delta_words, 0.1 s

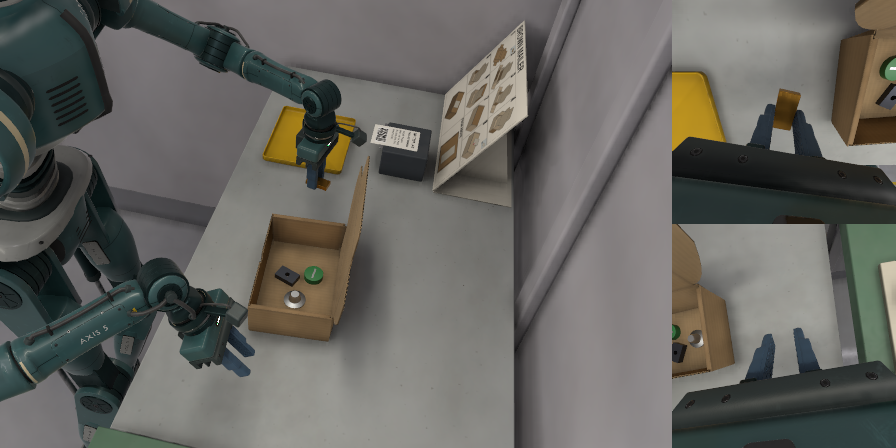R -75 888 531, 53 85 -5, -11 1 -99, 26. L 32 913 1003, 1 100 -1, -41 -1 -91, 24. Base. Camera 1016, 6 72 69, 100 -8 0

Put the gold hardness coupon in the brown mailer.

R right 0 tipaway 0 L left 10 up 10 near 61 ccw 9 close 24 B500500500
